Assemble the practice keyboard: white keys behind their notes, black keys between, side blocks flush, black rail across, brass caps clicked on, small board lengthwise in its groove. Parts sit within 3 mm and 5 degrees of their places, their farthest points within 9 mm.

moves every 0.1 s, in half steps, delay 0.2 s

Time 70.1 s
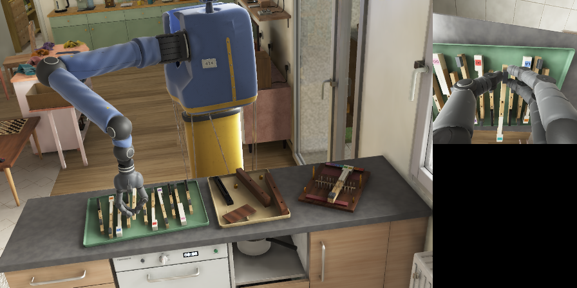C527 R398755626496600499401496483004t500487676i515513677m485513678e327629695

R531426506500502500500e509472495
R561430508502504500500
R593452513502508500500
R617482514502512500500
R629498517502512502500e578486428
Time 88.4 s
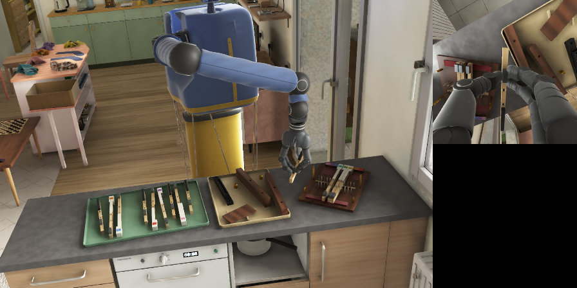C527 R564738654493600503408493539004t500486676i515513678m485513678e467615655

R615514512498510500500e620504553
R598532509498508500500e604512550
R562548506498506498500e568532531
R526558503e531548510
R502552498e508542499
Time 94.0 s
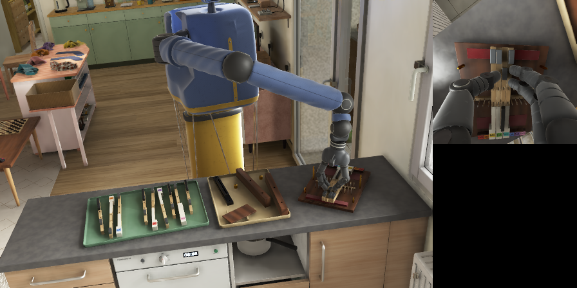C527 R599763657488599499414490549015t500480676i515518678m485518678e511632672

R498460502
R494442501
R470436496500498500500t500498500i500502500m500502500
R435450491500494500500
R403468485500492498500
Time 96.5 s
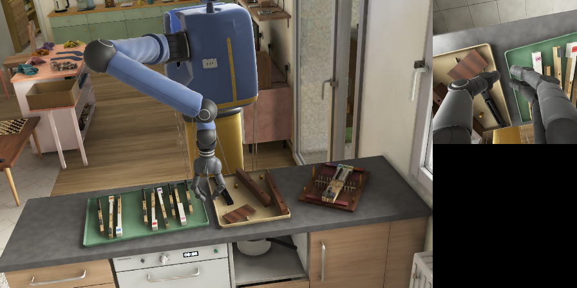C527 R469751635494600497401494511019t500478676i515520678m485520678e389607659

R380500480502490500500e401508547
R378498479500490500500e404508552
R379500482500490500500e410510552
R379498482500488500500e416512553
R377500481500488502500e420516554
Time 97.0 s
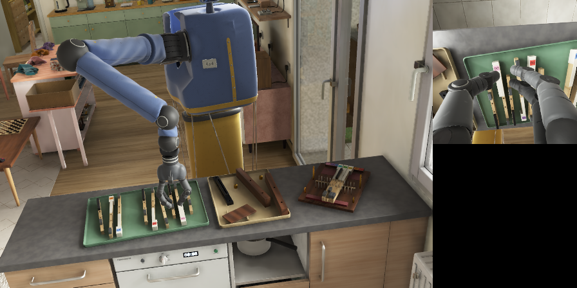C527 R436752629496600498400496501019t500478676i515520678m485520678e360608672

R378500479500490502500e422522556
R384500480500490500500e417550560
R382500480500490500500e411582565
R377500481500490502500e417594565
R381502482500490502500e438568556
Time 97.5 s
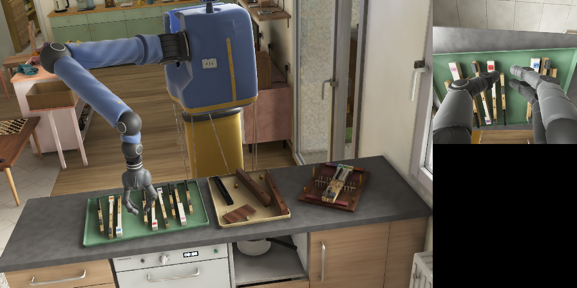C527 R403753623497600499401497490019t500478676i515520678m485520678e337614688

R391508485502490502500
R415518486500492502500
R449536491500494502500
R474544497
R492536499
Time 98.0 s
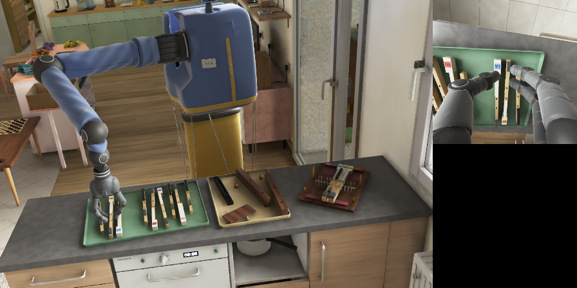C527 R375757619497600500402497482019t500478676i515520678m485520678e321628702

R500524502
R501512504498500500500
R501504504
hold
hold
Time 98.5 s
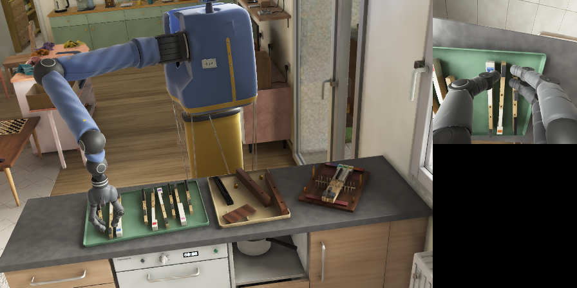C527 R372765618497600500402497481019t500478676i515520678m485520678e322632701

hold
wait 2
R504496503
R506496501
hold
hold
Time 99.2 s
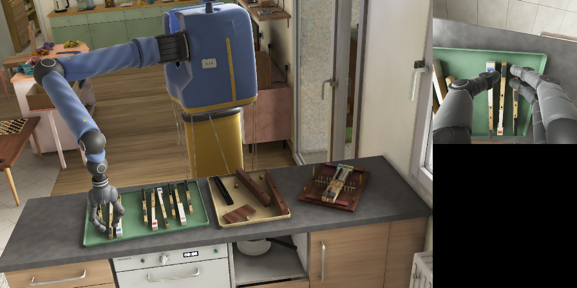C527 R373765618497600499402497481019t500478676i515520678m485520678e322632701

hold
R500496516500500502500
R498496530499500504500
R498498548499500504500
R496498558499500506500
R496498560499500506500
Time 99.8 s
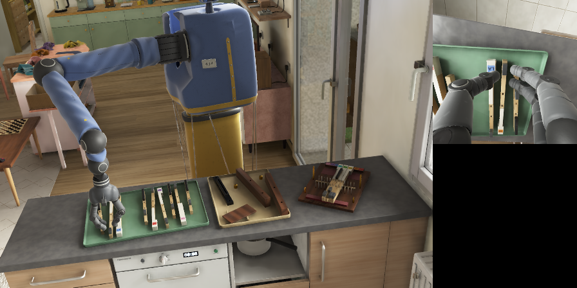C527 R373765621495600499402495481019t500478676i515520678m485520678e321632702

R497500552499500506500
R497506534
R502512518500500502500
R505514509
R507514507e505514493
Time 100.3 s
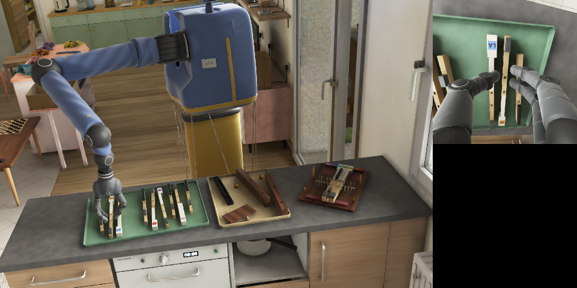C527 R371766634491600498402491481019t500478676i515520678m485520678e315634709

R513506506e503516494
R517496506e505514493
R514484504e503504496
R508476497
R503476474500500498500
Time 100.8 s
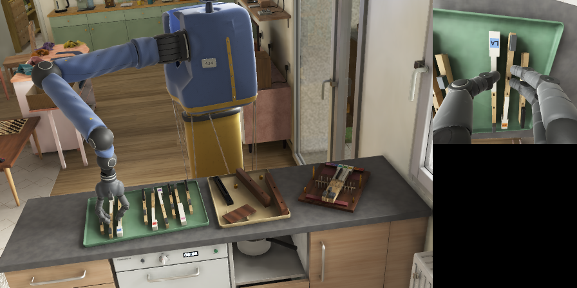C527 R373769635490600498402490481019t500479676i515520678m485520678e316636708

R498486453501500494500
R498494443501500494500
R497498445501500494500
R500496456501500496500
R500494472
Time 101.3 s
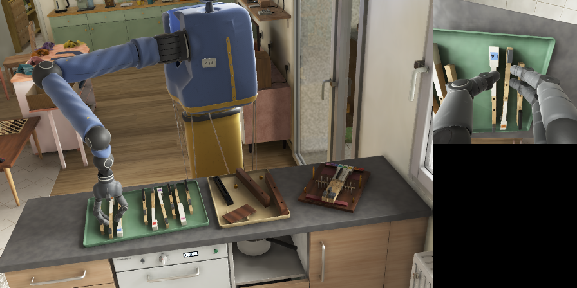C527 R374766626494600499402493481019t500479676i515520678m485520678e318636705

R500494486498500498500
R501496492
hold
hold
hold
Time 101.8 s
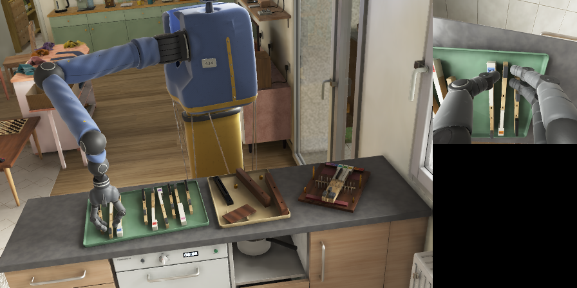C527 R374766618497600499402497481019t500479676i515520678m485520678e321636702

hold
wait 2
R500496516
R498496532500500502500
R495496550499500506500
R494496562499500506500e482500526
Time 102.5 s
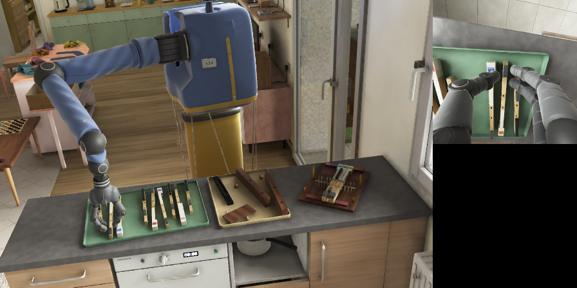C527 R374766620496600499402496481019t500479676i515520678m485520678e320636702

R493496564499500506500
R494498558499500506500
R496504544
R498510528
R500514514
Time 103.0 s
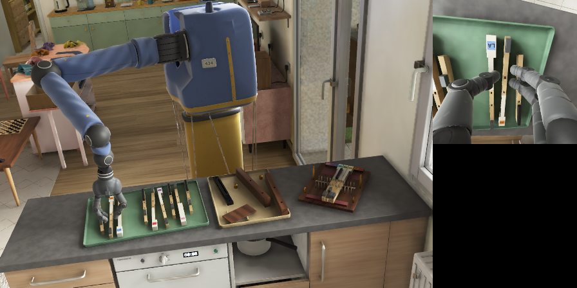C527 R372766634491600498402491481019t500479676i515520678m485520678e315636710

R505516507500500502500
R514510504
R520498505
R514480502
R507470495500500498500
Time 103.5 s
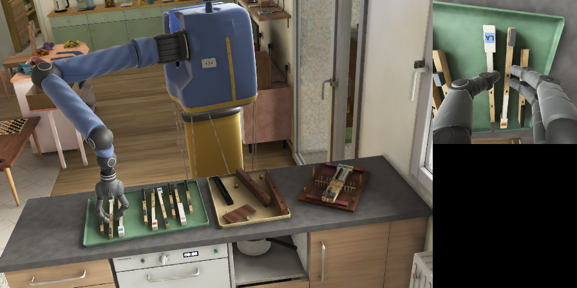C527 R373770637490599498402490481019t500479676i515520678m485520678e314638711

R500476472501500496500
R499488447501500494500
R500496437503500494500e530492460
R500496437503500494500
R500494452
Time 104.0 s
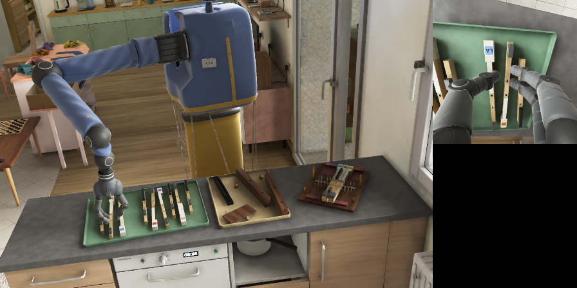C527 R374766629493600499402493481019t500479676i515520678m485520678e316637708

R500496470498500498500
R500496484
R501496492
hold
R502496500
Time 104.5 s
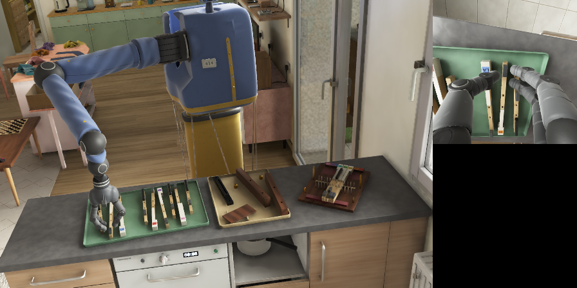C527 R373766619496600500402496481019t500479676i515520678m485520678e321635702

hold
hold
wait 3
R502506502
R502514502500500498500
R504520503
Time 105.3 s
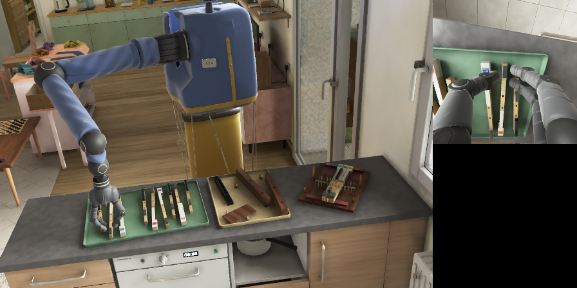C527 R374766618496600499402496481019t500479676i515520678m485520678e321635701

R503520504t500498501i500502500m500502500
R501516504
R501510504
R500502502t500499500
hold
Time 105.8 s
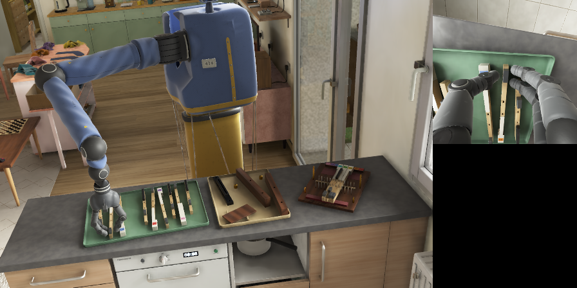C527 R374771618497600500402497481022t500477677i515521678m485522678e322637700

R500496502
Rt500501500m500499500
Rt500505498i500497499m500496499
Rt500502500i500498500m500498500
R502492502t500505498i500496499m500496499
Rt500501501i500498501m500497501
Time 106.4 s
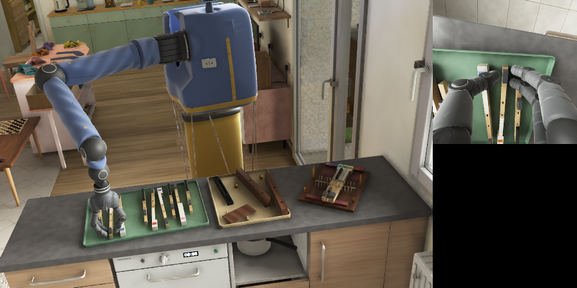C527 R373772618497600500402497481019t500479676i515521678m485520678e322638700

R502492502t500503500i500496500m500496500
Rt500503501m500496500
Rt500504501i500495500m500494500
Rt500504500i500496500
Rt500499500i500496500m500500499
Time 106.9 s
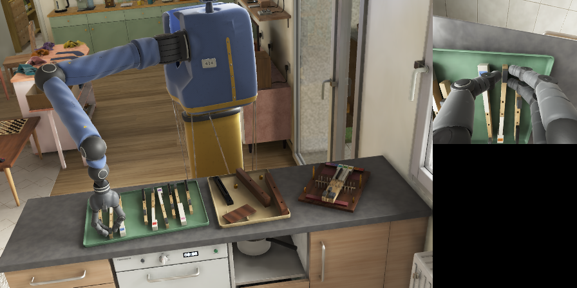C527 R373771618497600500402497481011t500482676i515517678m485516678e322637701

Rt500506498i500497499m500495498
Rt500517492i500489495m500487494
Rt500527486i500482491m500480491
Rt500529484i500479490m500477490
R501494504t500528485
R501484504
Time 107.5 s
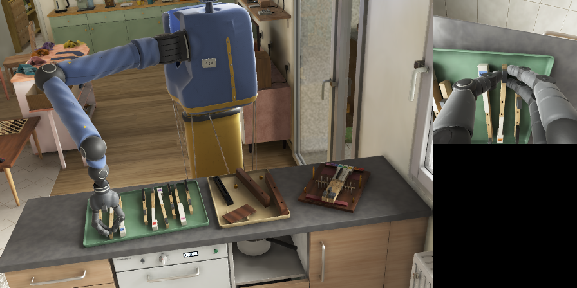C527 R373771618497600500402497481005t500485676i515513677m485513678e322637701

R502470502
R502454502
R502442502e495482507
R502446502e500482502
R502456502
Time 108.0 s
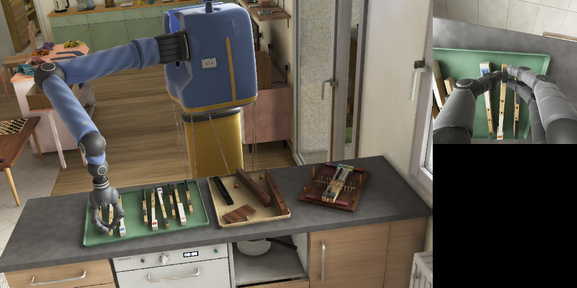C527 R373767618497600499402497481004t500486676i515513677m485513678e321636702

R502476502
hold
R502496502
hold
R501492504
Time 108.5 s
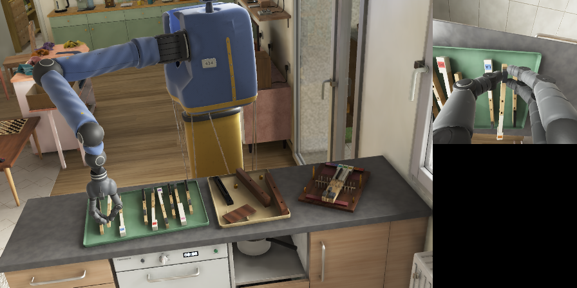C527 R373757618497600499402497481004t500486676i515513677m485513678e320633704

R501482504
R502466502
R502446502
R508428503
R535424507502504502500
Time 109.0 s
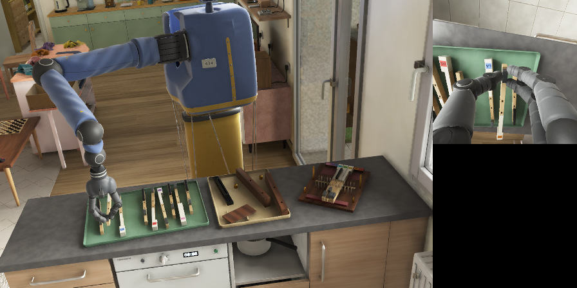C527 R373754618497600499402497481004t500486676i515513677m485513678e319632704

R569432509502506502500e522472475
R606458510502508500500e538474455
R627482513502510500500e553478439
R633496516502512502500e566464430
R633498516502512500500e570466431
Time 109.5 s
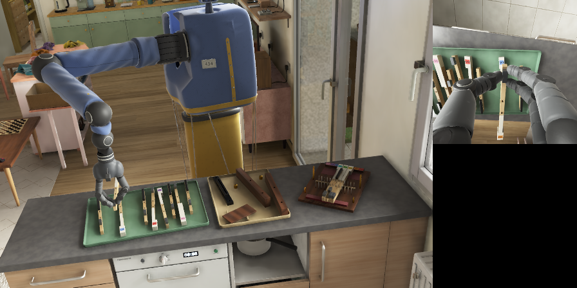C527 R386738620497600499401497485004t500486676i515513677m485513678e322626701

R631496518502510500500e569480435
R631496520502510500500e578490432
R633496518502510498500e581490434
R635496516502510498500e585486437
R635496516502512498500e597470438
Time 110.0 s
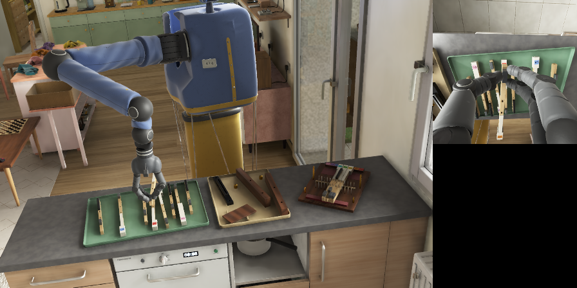C527 R421738623495600501400495495004t500486676i515513677m485513678e342619682

R633496518502512500500e603470441
R633494518500510500500e602486445
R633496518500510500500e600502449
R629496515502512498500e603504453
R629496515502512498500
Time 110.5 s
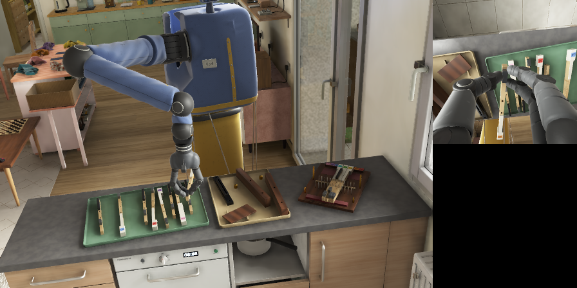C527 R457738627495600502400494505004t500486676i515513677m485513678e369612666

R631496516500510500500t500527486i500479490m500477489
R633498518500510500500
R633496516500510500500e613510471
R631498518502510498500e612510477
R633496516500512498500
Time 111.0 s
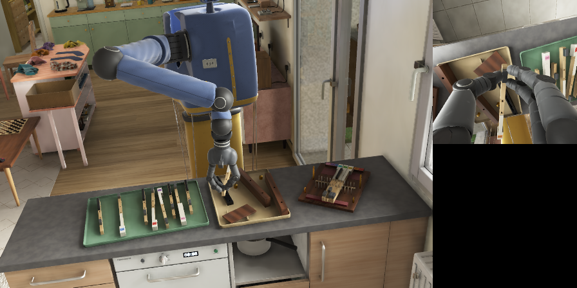C527 R492738630494600503401494516004t500486676i515513677m485513678e399613654

R629496515500512500500
R631496516500510500500
R633498516500510500500e629498501
R627498517500510500500e628480511
R627494517500510498500e623492515
